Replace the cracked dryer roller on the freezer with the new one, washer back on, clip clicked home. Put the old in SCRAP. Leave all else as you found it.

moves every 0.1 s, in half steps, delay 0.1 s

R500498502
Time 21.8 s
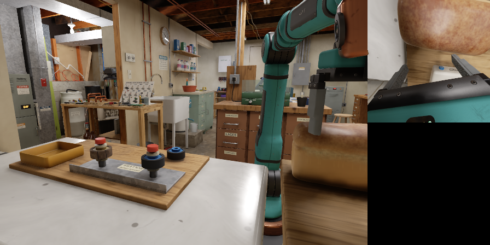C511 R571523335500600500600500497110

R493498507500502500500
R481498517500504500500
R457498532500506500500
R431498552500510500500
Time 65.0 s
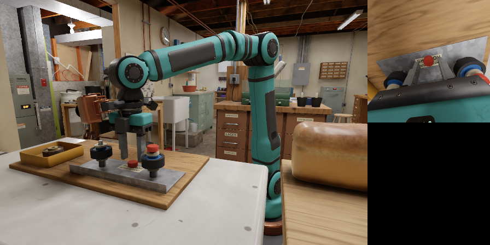C511 R466556389500600500592500461045

R502516500
R502506500
hold
hold
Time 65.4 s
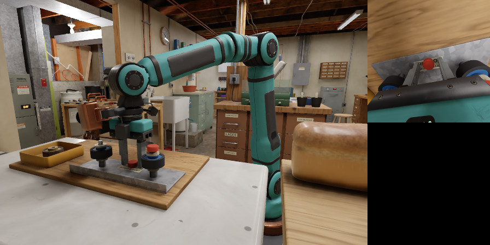C511 R466559389500600500592500461045

R502498502500500500460
R502498502500500500460
R502498502500500500460
R502498502500500500490
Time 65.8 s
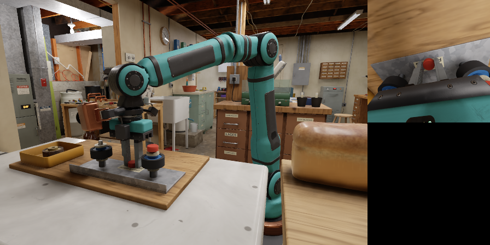C511 R466559389500600500592500461027

R502498502498500500490
R502498502498500500490
hold
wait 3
R498470502
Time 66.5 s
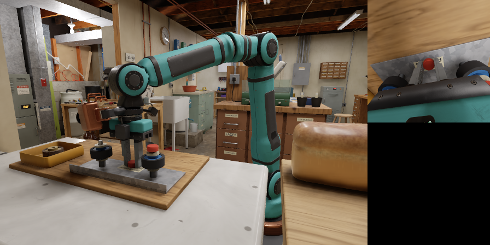C511 R466559389500600500592500461027

R489440502
R464406505
R437392508
R408396511
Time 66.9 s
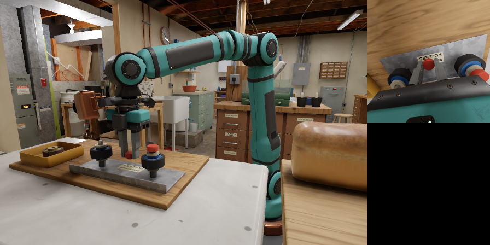C511 R462548389500600499592500461027

R394412512
R404438510
R423464510
R454488507
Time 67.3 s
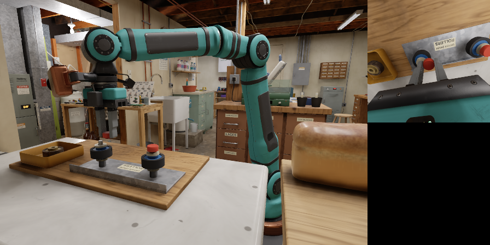C511 R447537391501600500592499460027

R477504506
R493510503
hold
R502502500
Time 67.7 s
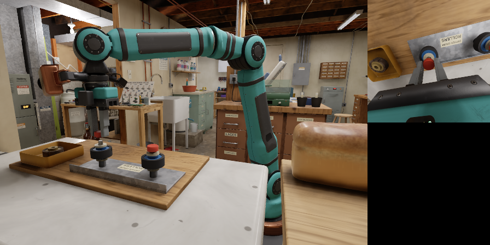C511 R443538391500600500592499461027

hold
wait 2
R502500502
R502504502
R502510502
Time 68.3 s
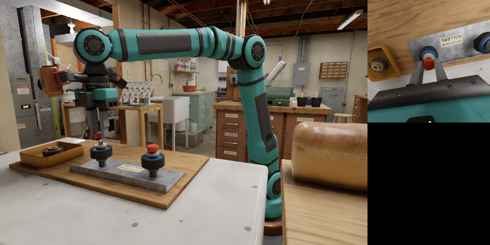C511 R443539391500600500592500461027

R502514502
R504516503
R504516503
R504512501
